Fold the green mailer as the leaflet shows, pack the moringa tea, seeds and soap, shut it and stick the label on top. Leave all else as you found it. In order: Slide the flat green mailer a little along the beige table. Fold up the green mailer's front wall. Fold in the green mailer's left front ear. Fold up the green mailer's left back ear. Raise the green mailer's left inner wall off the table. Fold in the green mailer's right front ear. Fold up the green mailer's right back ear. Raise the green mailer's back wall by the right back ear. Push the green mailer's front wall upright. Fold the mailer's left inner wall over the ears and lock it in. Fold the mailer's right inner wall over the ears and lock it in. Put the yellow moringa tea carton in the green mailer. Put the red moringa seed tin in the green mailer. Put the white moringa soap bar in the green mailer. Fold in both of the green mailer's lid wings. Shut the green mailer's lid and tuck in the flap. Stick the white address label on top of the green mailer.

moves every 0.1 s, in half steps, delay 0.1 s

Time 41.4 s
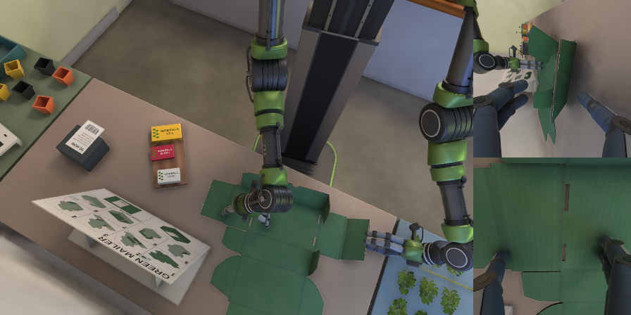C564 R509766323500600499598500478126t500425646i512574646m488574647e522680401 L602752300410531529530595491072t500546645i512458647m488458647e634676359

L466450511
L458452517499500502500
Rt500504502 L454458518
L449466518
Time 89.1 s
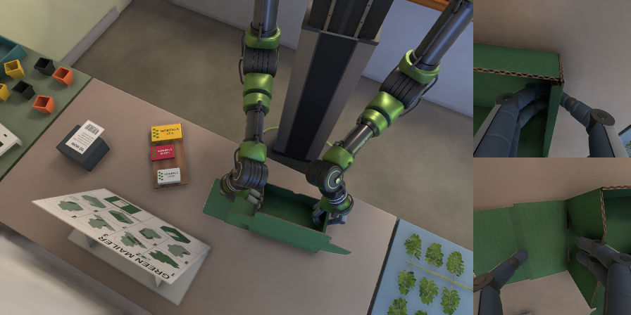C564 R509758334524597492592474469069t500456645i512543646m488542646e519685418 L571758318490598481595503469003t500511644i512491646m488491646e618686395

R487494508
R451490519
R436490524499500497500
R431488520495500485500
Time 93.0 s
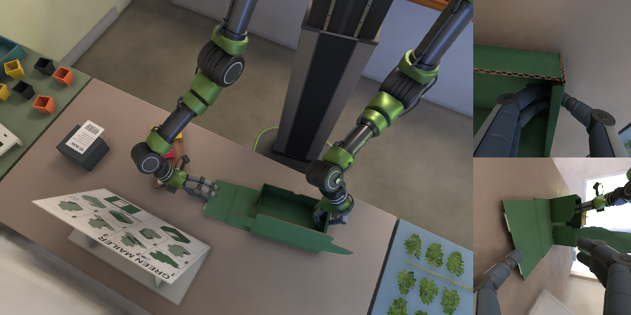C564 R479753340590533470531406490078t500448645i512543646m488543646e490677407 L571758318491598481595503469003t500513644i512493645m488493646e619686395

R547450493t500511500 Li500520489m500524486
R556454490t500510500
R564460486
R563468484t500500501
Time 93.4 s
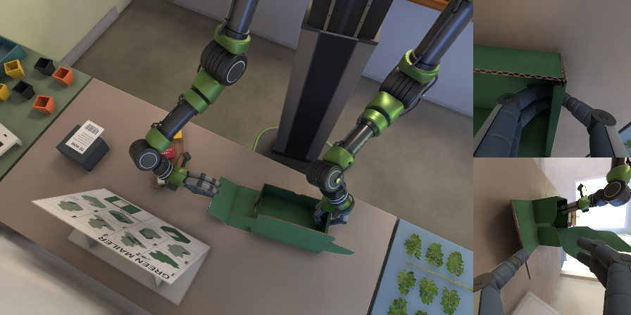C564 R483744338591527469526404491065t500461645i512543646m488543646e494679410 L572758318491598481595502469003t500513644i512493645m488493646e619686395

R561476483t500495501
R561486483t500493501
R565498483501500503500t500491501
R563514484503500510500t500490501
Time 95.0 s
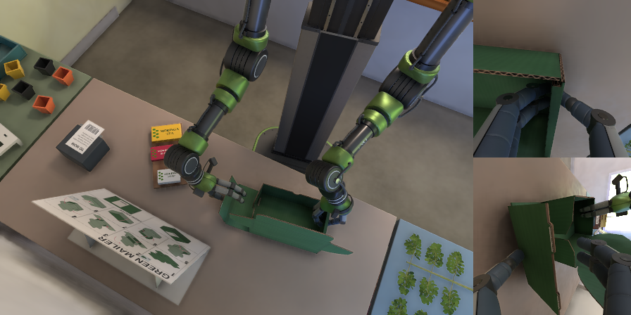C564 R500751335580554473551416482075t500451645i512543646m488543646e509684418 L571758318491598481595503469003t500513644i512493645m488493646e618686395

R578434478505500510500t500506501
R590444472504500512500t500506501
R600458469505500515500t500505500
R602472468505500515500
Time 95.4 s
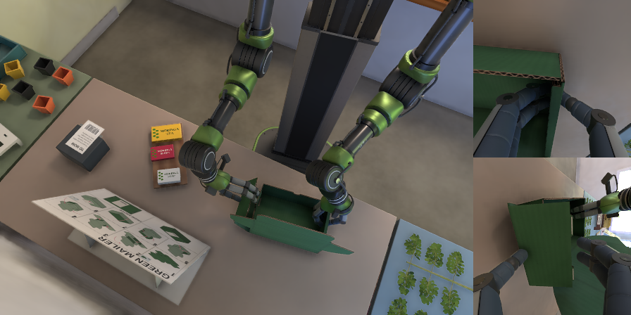C564 R510740331575561475558421480069t500457645i512543646m488543646e514685421 L571758318491598481595503469003t500513644i512493645m488493646e618686395

R576484478505500510500
R543486487502500507500
R513464494502500507500t500501500
R502436494502500507500t500504501
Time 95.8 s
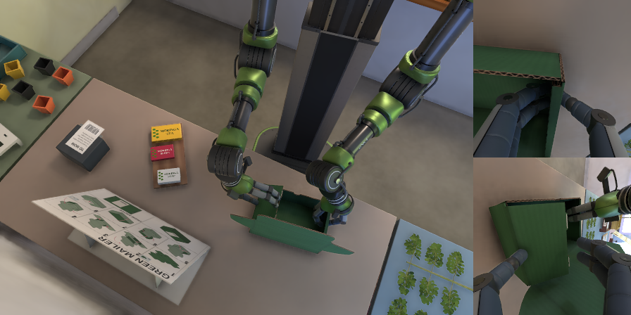C564 R523736327570568477564426478071t500455645i512543646m488543646e517685420 L571758318491598481595503469003t500513644i512493645m488493646e618686395

R496410494502498507500
R494402494
R495426496t500501500
hold
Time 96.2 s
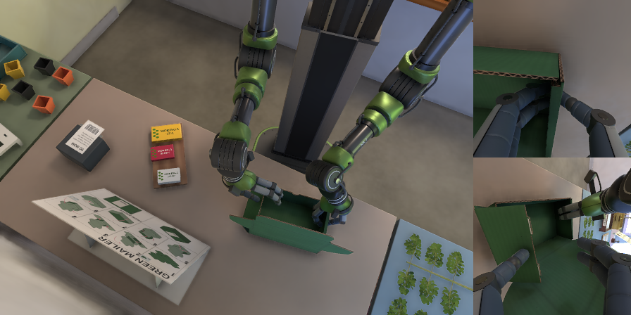C564 R522724326567571477567429478068t500458646i512543646m488543646e517685418 L571758318491598481595503469003t500513644i512492645m488493646e618686395

R497486501501500498500t500498499
R499496502
hold
Rt500499500
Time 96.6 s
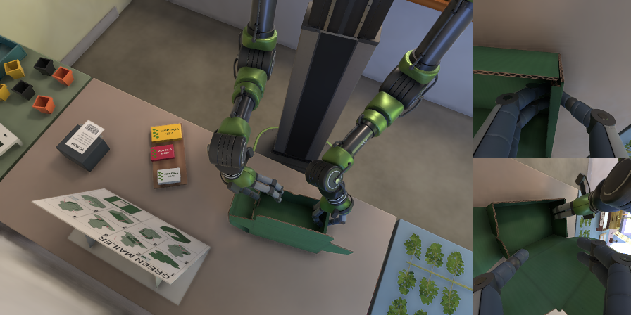C564 R522719326567571478567429477069t500457645i512543646m488543646e516685417 L571758318491598481595503469003t500512644i512492645m488493646e618686395

R483502517t500509500i500491500m500491500
R450510546t500512500i500488500m500488500
R417518566501498503500t500501500i500499500m500499500
R394522573t500509498i500493499m500493499
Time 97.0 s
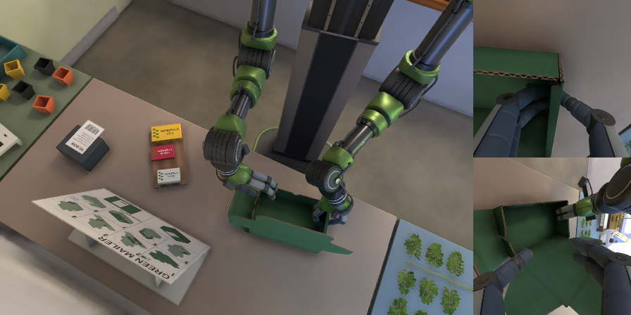C564 R517720330567571478567429477053t500465645i512535646m488535647e516685418 L571758318491598481595503469003t500512644i512492645m488493646e618686395

R379524566501496503500t500504500i500497500m500496500
R372524557501496503500t500510498i500492499m500492499
R385532544500496500500t500521494i500483496m500483496
R410546532498498495500t500503500i500497500m500497500
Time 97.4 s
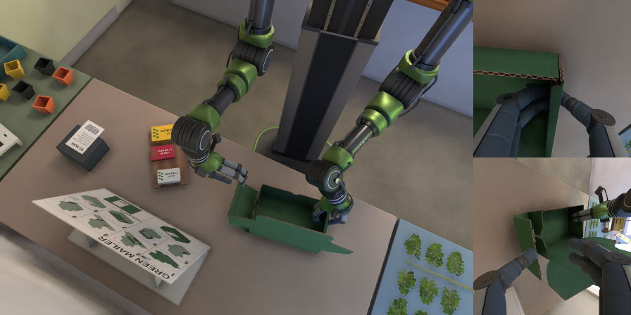C564 R497724340567571480568430478041t500472644i512530646m488529646e514685422 L571758318491598481595503469003t500512644i512492645m488493646e618686395

R438560521497500490500t500492503i500504502m500504502
R459572515496500488500m500508502
R478580509495500485500i500504501
R496586505495500485500t500498500
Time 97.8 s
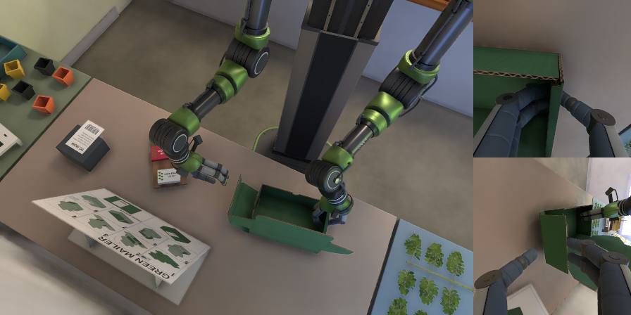C564 R486734344572567479564425480043t500469646i512530647m488529647e510685421 L571758318491598481595503469003t500512644i512492645m488493646e618686395

R511590500495500485500
R520590497496502486500
R530572492496502488500
R544542488
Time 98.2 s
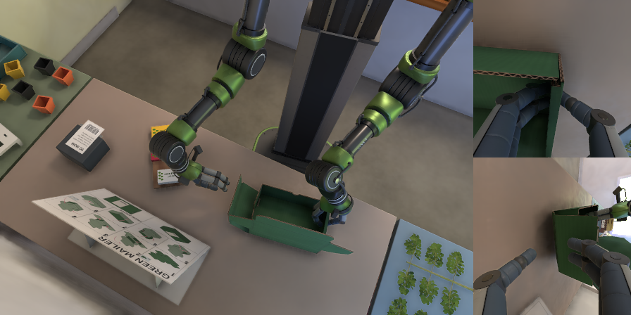C564 R488749343578559477556419482045t500469645i512530647m488530646e508684419 L571758318491598481595503469003t500512644i512492645m488493646e618686395

R561506483499500502500
R572476481502500511500
R582462478505500517500
R587462475505500521500
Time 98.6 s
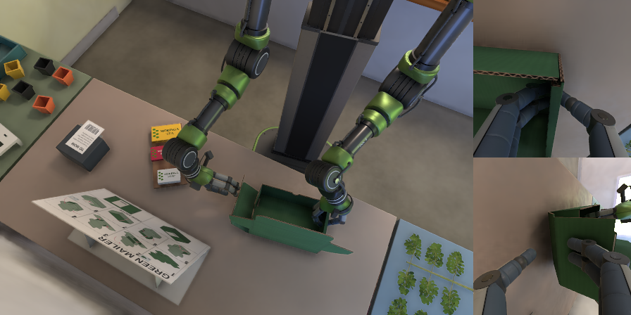C564 R497750340577560477557420482045t500468645i512530647m488530646e510685420 L570758318491598481595503469003t500512644i512492645m488493646e618686395

R590474474505500521500
R590488474505500521500i500501500
R578498477508500524500
R561504483510500533500
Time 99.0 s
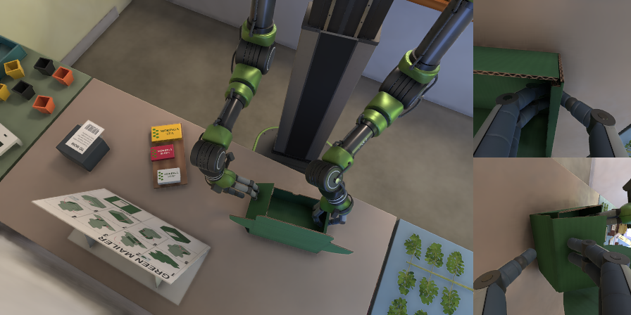C564 R512747336568570479567428479045t500468645i512530647m488530646e516686424 L571758318491598481595503469003t500512644i512492645m488493646e618686395

R542506489513500541500
R527506495514500545500
R518504496513500547500 L502502501504502506500
R517504495515500548500 L504502501509504518500
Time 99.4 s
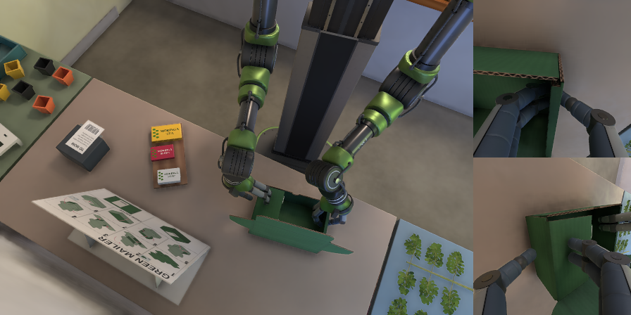C564 R518748334551585485581447475045t500468645i512531647m488530646e518686423 L571758318491598481595503469003t500512644i512492645m488493646e618686395

R515504495515500548500m500500501 L504502499512506527500
R514506496515500548500 L506502500513506534500
R513508498514500550500 L506504500515506537500
R511508498514500550500 L506504500516506538500i500523488
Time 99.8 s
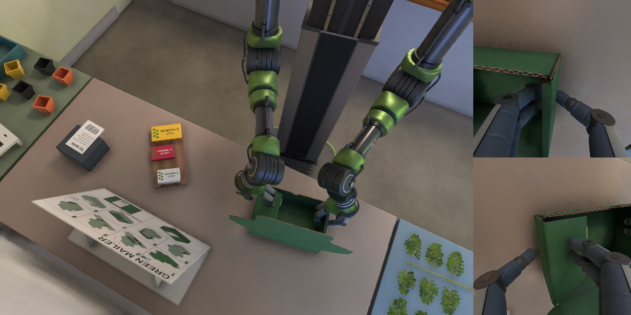C564 R520749333526596493592473471045t500468645i512531647m488531647e521685419 L571758318476596488592519467003t500511643i512491646m488492646e621686396

R509506499511500540500 L504502499512506532500
R506502500508500526500 L504502501508504520500t500474485i500525486m500528484
hold
Rm500499500
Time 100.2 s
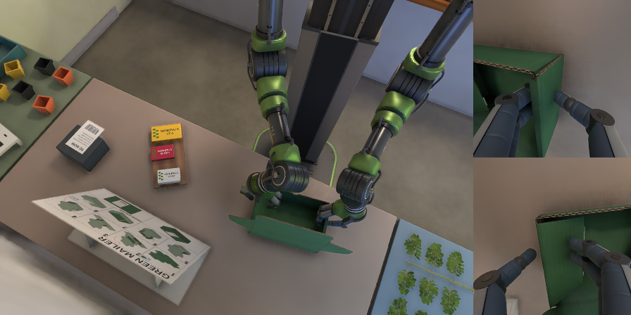C564 R521750333504600499595495470045t500468645i512531647m488531647e524684414 L571759318461592495587536466003t500509643i512490647m488490647e623687398

R499500502 Lt500475487i500526485m500529483
hold
hold
R504522499499500510500t500505500i500495500 Lt500487495i500514494m500516493
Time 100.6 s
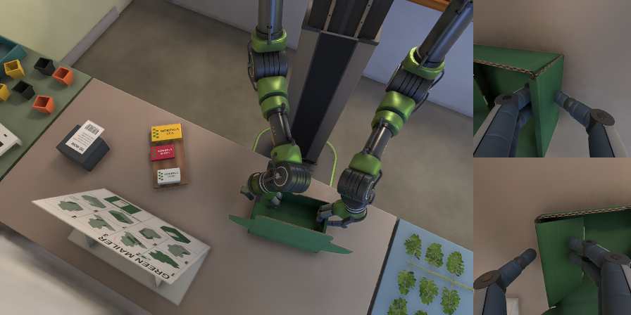C564 R521750333504600499595496470045t500468645i512531647m488530647e524684413 L571759318460592495587536466003t500509643i512490647m488490647e623687398

R509542499495500520500 Lt500500499i500501500m500501500
R508548501491500518500t500505500i500499500 Lt500501500i500499500m500499500
R503540503490500511500t500505499i500496499m500495499 L499496502t500503500i500498500m500498500
R498530506489500502500 L499472502t500503500i500497499m500497499
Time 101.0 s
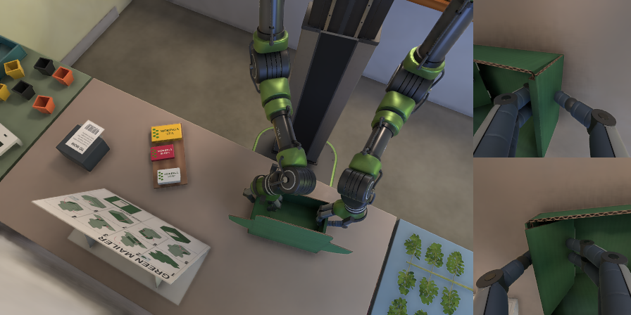C564 R521756333495600497595503470039t500473645i512528646m488530647e525684413 L571759318460592495587536466007t500511643i512487648m488488648e623687399

R496526505490498499500t500505499i500495499m500494499 L499442502t500509501i500490499m500490499
R494522506489498494500t500505499i500495500m500495499 L497408497t500520502i500484499m500484499
R492518506488498492500t500506498i500495499m500495499 L492394493501500503500t500516502i500487499m500487499
R489516507487498489500t500507498i500494499m500495499 L462408480505496510500t500508502i500493500
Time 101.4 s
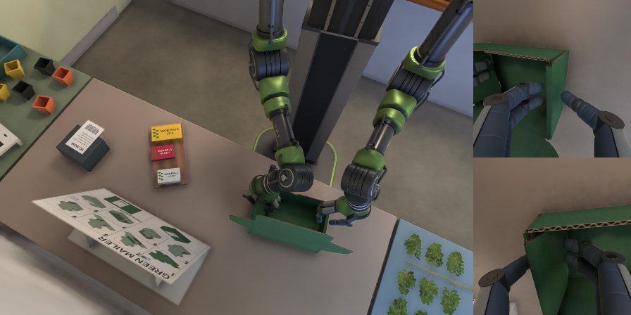C564 R521760333496599491596501471029t500477644i512524645m488524646e525684415 L571749317460592495587536466032t500525645i512476647m488476647e624687399

R490516505487498489500t500507498i500494499m500495499 L430436471510490519500t500501501
R490514505487498489500t500506499i500494499m500495499 L399462469515488524500m500499500
R492510506489498490500t500506499i500493499m500494499 L386482475518486527500
R492506506489498490500t500506499i500493499m500494499 L379500496517486529500
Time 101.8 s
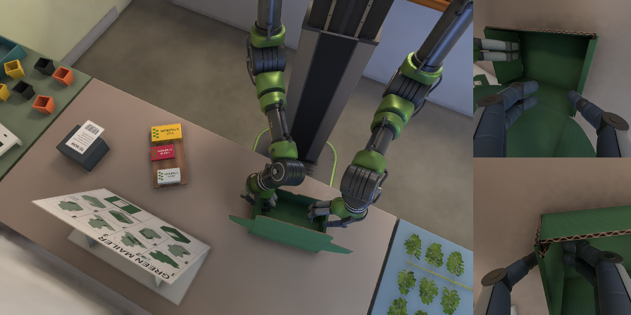C564 R519762333503599483596493472021t500482643i512520645m488520645e523685420 L559738313451587498584547473041t500529646i512472647m488472646e620686393

R494504506491498490500t500506499i500492499m500494499 L376518514517484529500
R494504504491498490500t500507498i500492498m500493498 L375528530517484529500
R496504505491498490500t500507498i500491498m500492498 L377536535517484529500
R496504505t500508498i500491498m500492498 L381546537517484529500
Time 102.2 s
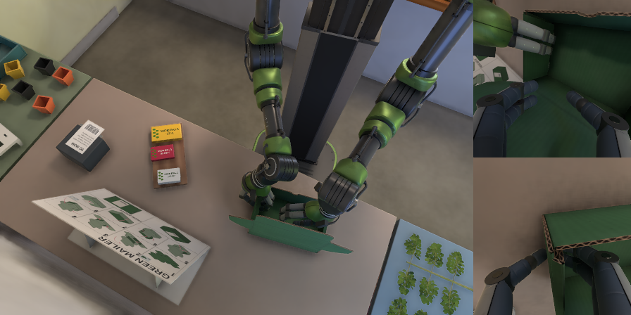C564 R518763334509597478595486474012t500487642i512516645m488516645e522686425 L538741315438578502577562486040t500529646i512472647m488472646e613684385

Rt500507498i500491498m500491498 L391554534515486529500
Rt500508498i500491497m500491497 L425552527512490521500
Rt500508498i500491497m500490497 L461542514
Rt500508497i500490496m500490496 L489528507
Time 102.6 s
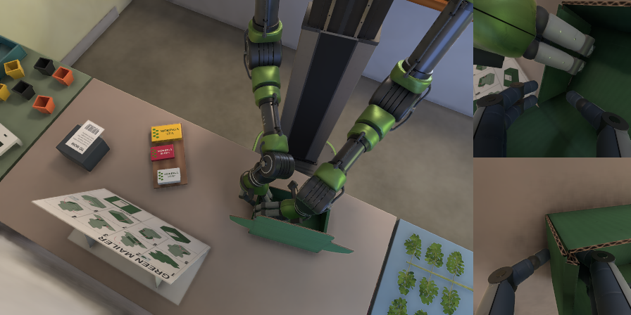C564 R518763334511596476595483475004t500491642i512512644m488512644e522686427 L521749320427568503568573497040t500529646i512472647m488472646e607683382

Rt500509496i500489496m500488495
Rt500510496i500488496
Rt500511496i500487496m500487495
Rt500512495i500487495m500487494 Lm500502501
